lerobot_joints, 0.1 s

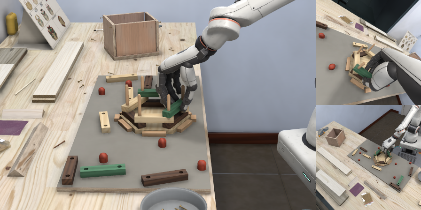R joints 14 -13 133 -40 34 41, 498 -148 86, 0 1 -100, 77 -64 0, 25, tips 22 43 176, 30 90 178, 5 89 177, -17 87 173, -39 88 155. Torso joints 326. Base. Camera 829 1246 736, -18 -89 -42, -98 20 -1
{"j1.pos": 14.1, "j2.pos": -13.3, "j3.pos": 133.5, "j4.pos": -40.2, "j5.pos": 34.1, "j6.pos": 40.6, "grip.pos": 18, "thumb_x.pos": 21.7, "thumb_y.pos": 43.5, "thumb_z.pos": 175.9, "index_x.pos": 30.4, "index_y.pos": 89.9, "index_z.pos": 177.9, "middle_x.pos": 5.4, "middle_y.pos": 89.1, "middle_z.pos": 176.8, "ring_x.pos": -17.4, "ring_y.pos": 87.2, "ring_z.pos": 172.9, "little_x.pos": -39.5, "little_y.pos": 88.0, "little_z.pos": 154.9, "t1.pos": 325.6, "forward.pos": 0.0, "left.pos": 0.0, "turn_left.pos": 0.0}

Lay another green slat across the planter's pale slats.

{"j1.pos": 14.1, "j2.pos": -13.7, "j3.pos": 132.9, "j4.pos": -39.7, "j5.pos": 35.1, "j6.pos": 39.5, "grip.pos": 21, "thumb_x.pos": 21.7, "thumb_y.pos": 41.5, "thumb_z.pos": 175.9, "index_x.pos": 30.4, "index_y.pos": 92.9, "index_z.pos": 177.9, "middle_x.pos": 5.4, "middle_y.pos": 92.1, "middle_z.pos": 176.8, "ring_x.pos": -17.4, "ring_y.pos": 89.4, "ring_z.pos": 173.0, "little_x.pos": -39.5, "little_y.pos": 90.2, "little_z.pos": 154.9, "t1.pos": 325.7, "forward.pos": 0.0, "left.pos": -0.1, "turn_left.pos": 0.0}
